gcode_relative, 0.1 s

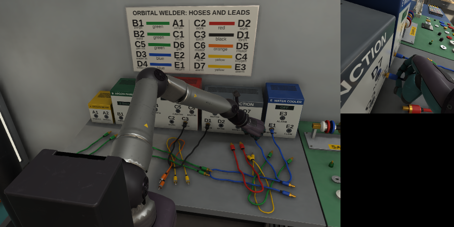R 681 -336 32, 43 -1 -90, -2 -100 0, 0, tips 13 39 105, 18 56 109, 7 45 63, -10 43 56, -21 42 51. Base. Camera -347 -221 761, 83 20 -53, 21 -98 -5

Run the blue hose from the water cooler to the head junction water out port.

G91 G1 X-2.0 Y-1.0 Z-1.4
M100 (base) 0.3 0.0 0.0
